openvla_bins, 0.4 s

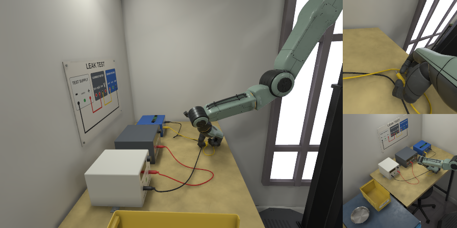R 184 162 938, -11 80 59, 89 -18 42, 10, tips 22 35 129, 23 77 130, 8 52 89, -13 49 80. Camera 457, -5 -95 -32

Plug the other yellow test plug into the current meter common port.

128 128 128 128 128 128 5 128 130 128 130 123 128 128 128 128 128 128 128
